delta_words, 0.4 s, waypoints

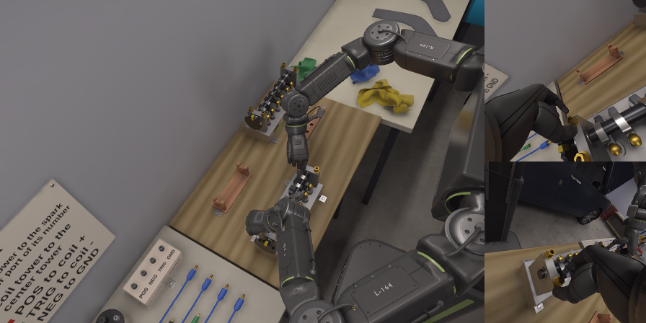R 93 951 612, 1 100 4, 4 4 -100, 13, tips 13 21 105, 13 58 105, 5 36 62, -8 34 55, -18 33 50. L -41 947 396, 3 100 -1, 92 -4 -39, 13, tips 13 -21 104, 13 -58 105, 5 -36 62, -8 -33 55, -18 -33 48. Base. Camera 1108, -8 83 55, 99 10 0

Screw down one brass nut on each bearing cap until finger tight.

R near 1 close 1t500500500i500500500m500500500r500500500l500500500 L down 4 near 1 tipaway 0 close 1t499500500i500500500m500500500r500500501l500500501 B500500500
